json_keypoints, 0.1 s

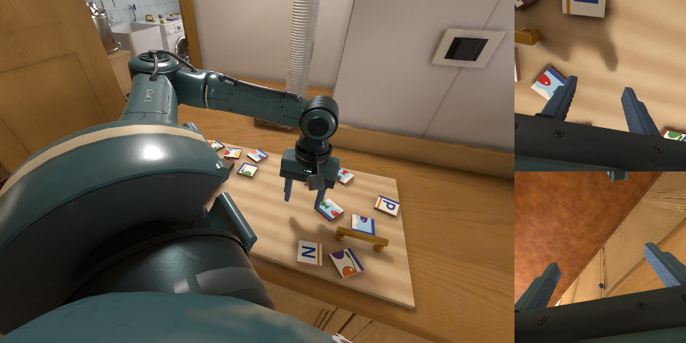R 291 -287 1223, 0 0 -100, 0 100 0, 110. L 342 327 971, -1 0 -100, -65 76 1, 59. Base. Head 60 41. Camera 72 73 1367, 38 65 -66, 86 -50 0
{"right": {"points": [291.5, -286.6, 1343.4, 291.5, -351.7, 1223.5, 291.5, -221.7, 1223.4]}, "left": {"points": [343.2, 326.6, 1090.8, 316.0, 356.8, 971.2, 367.1, 296.7, 970.4]}, "base": [0.0, 0.0, 0.000], "head": [1.044, 0.719]}

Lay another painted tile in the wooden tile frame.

{"right": {"points": [291.5, -287.0, 1343.2, 291.5, -351.9, 1223.2, 291.5, -221.9, 1223.2]}, "left": {"points": [386.9, 282.7, 1092.8, 360.3, 312.2, 972.9, 411.9, 252.4, 972.7]}, "base": [-0.2, 0.1, 0.000], "head": [1.041, 0.719]}
